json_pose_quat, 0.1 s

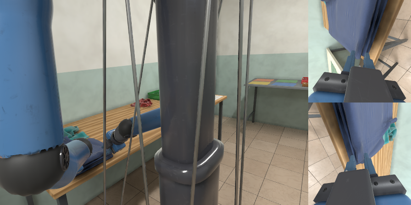R 400 -113 68, 75 0 -66, 66 0 75, 26. L 399 94 67, 75 0 -66, -66 0 -75, 27. Base. Camera -315 350 505, 63 -73 -26, -77 -64 -5
{"right": {"position": [0.400, -0.113, 0.068], "rotation": [0.294, 0.644, 0.644, 0.290], "gripper": 0.026}, "left": {"position": [0.399, 0.094, 0.067], "rotation": [0.293, -0.645, 0.643, -0.290], "gripper": 0.027}, "base": [0.000, 0.000, 0.000]}

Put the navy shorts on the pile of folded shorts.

{"right": {"position": [0.390, -0.114, 0.078], "rotation": [0.278, 0.651, 0.651, 0.276]}, "left": {"position": [0.389, 0.096, 0.077], "rotation": [0.279, -0.651, 0.650, -0.274]}}
